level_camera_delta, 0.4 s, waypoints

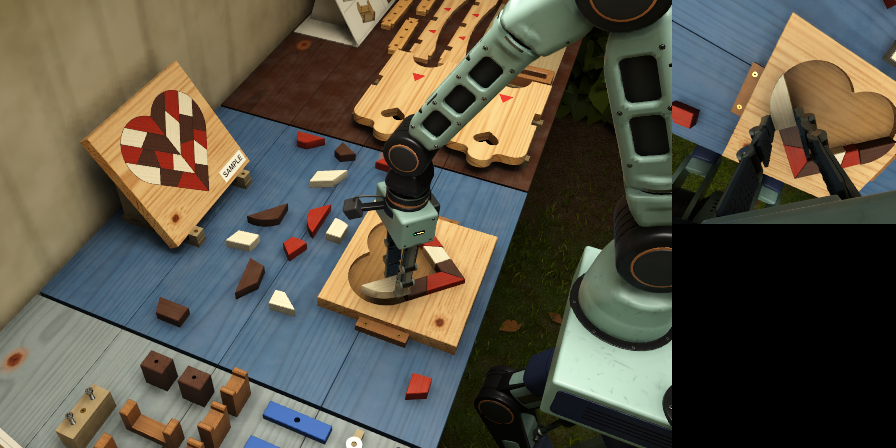R 110 857 721, 0 100 0, -35 0 94, 31. Base. Camera 1735, 1 71 70, 100 -1 0

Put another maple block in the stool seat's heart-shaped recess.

R501503500500500500494 B500500500
